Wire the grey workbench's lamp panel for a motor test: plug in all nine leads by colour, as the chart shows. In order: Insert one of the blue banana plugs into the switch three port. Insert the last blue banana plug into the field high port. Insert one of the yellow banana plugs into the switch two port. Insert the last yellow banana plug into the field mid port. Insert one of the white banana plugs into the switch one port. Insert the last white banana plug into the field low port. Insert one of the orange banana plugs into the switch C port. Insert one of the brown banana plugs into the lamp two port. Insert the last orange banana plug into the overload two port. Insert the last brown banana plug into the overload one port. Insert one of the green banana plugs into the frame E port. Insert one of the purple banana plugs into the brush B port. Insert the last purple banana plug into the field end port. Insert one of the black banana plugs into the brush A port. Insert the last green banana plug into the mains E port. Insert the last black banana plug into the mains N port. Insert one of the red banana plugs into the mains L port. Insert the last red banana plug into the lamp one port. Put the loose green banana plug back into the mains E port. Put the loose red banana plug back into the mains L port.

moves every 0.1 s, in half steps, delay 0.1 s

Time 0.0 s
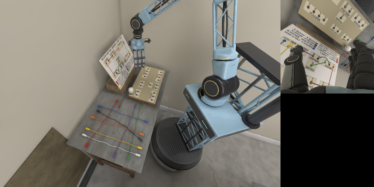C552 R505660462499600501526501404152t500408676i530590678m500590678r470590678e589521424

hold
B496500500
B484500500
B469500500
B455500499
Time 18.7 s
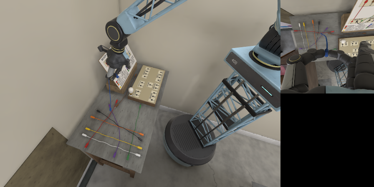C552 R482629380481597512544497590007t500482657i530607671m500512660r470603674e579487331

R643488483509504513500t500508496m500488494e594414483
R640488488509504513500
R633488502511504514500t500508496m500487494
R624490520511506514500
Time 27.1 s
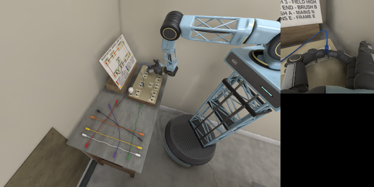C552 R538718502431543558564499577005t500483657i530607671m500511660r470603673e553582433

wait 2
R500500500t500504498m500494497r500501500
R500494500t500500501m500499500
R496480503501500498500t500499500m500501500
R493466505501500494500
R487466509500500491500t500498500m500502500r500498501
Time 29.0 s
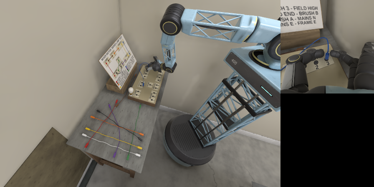C552 R535712504434547558564495577013t500480658i530618663m500517660r470619662e551573431

Rt500504500m500495500
R501500503t500504500i500506494m500495500
R501506503m500500499
R501510503t500501500m500501499
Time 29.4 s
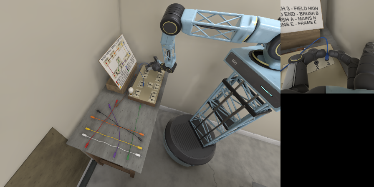C552 R534712504434547558564495577005t500485658i530619662m500513661r470620661e551573431

R502514501t500503497i500505496m500491494r500503498
R502514501t500508494i500501499m500482490r500499501
R502514501t500512492i500497502m500476486r500495504
R499516502i500494504r500492506e501516498
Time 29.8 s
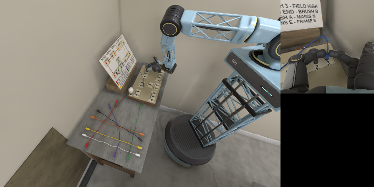C552 R535714504434546559564494576005t500485657i530618663m500513660r470621660e552575431

R500514500i500494504r500492506e501516498
Ri500497502r500492506
Rr500492505
R500512500i500502498r500492505
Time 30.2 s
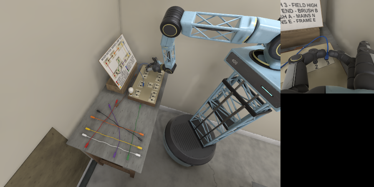C552 R535714504434547558564495577004t500485658i530606672m500513660r470612668e552576430

hold
Ri500503498r500494503
hold
Rr500494503
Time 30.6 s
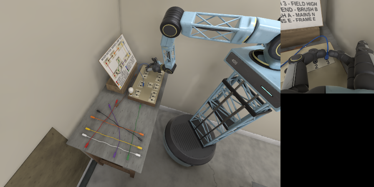C552 R535715504434547558564495577004t500485658i530604673m500513660r470602673e552576431

Rr500494503
R500508500
R500512500
R500512500r500497501
hold
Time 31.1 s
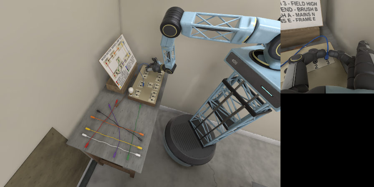C552 R535715504433547558564495577004t500485658i530605673m500513660r470597676e552576431

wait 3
Rt500507496i500502499m500488494
R500510500t500501500i500501500m500499500
R500508500t500499500m500501500
R500504500
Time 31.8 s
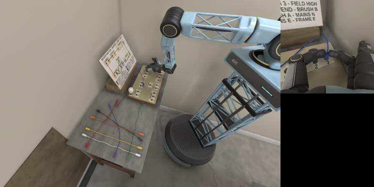C552 R535715504434547558564495577005t500484658i530605672m500513660r470594676e552576431

R504498497t500498500m500501500
R509490491t500498500i500502499m500501500r500502499
R517482484t500494500i500503498m500505500r500504498
R525476477t500492500i500509494m500508500r500515492
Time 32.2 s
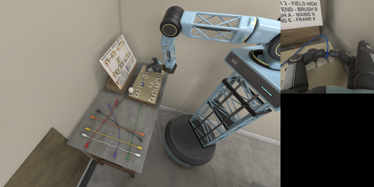C552 R537714503434547558564495577010t500482658i530605672m500515660r470596676e551575430

R534468468t500494500i500509494r500517491
R540460460i500509494m500504500r500516490e490472484
R536456455502496492500i500506495r500515489
R526460453505492480500i500506495r500513490
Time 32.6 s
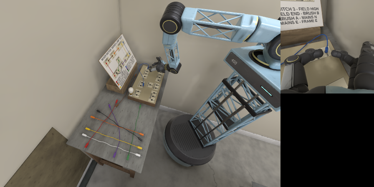C552 R544706495434548558563494577022t500476657i530615665m500522660r470615665e550569427

R506472454511484465500i500509493
R490488453515480454500i500508493r500505496e464462399
R477498452516474446500e464470381
R472500452518470442500e467474369
